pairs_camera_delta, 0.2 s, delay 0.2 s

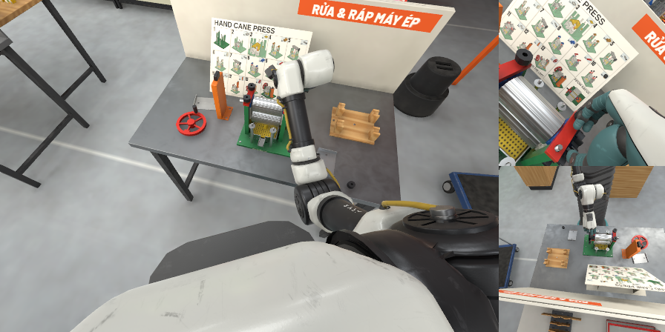R 145 -225 713, 0 48 88, 5 -88 48, 30, tips 14 23 124, 23 64 124, 6 70 125, -10 40 66, -22 39 60. Base. Camera 733, 0 -49 -87

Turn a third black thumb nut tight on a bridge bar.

position x=-22 y=-9 z=+6 rotation rx=-0.1 ry=-0.1 rz=-0.1 grip=+4 thumb thumb_x=+0 thumb_y=+0 thumb_z=+0 index index_x=+1 index_y=+6 index_z=+1 middle middle_x=+0 middle_y=+2 middle_z=+1 ring ring_x=+0 ring_y=+0 ring_z=+0 little little_x=+0 little_y=+0 little_z=+0 | base forward=+0 left=+0 turn_left=+0.0
